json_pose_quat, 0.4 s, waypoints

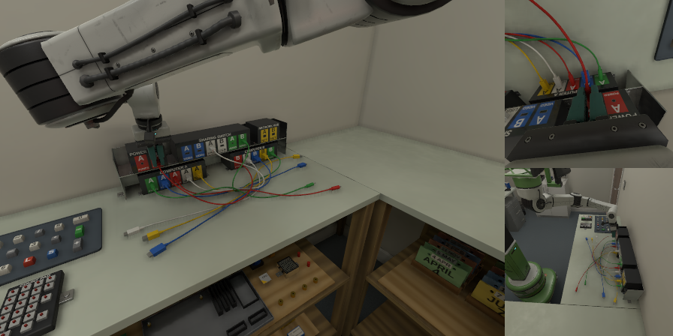R 890 175 125, 20 0 -98, 0 100 0, 11. Base. Camera 167 245 419, 78 -44 -45, -51 -86 -3
{"arm": {"position": [0.890, 0.175, 0.125], "rotation": [0.102, 0.002, 0.995, 0.000], "gripper": 0.011}, "base": [0.000, 0.000, 0.000]}

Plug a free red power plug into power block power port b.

{"arm": {"position": [0.900, 0.174, 0.125], "gripper": 0.000}}
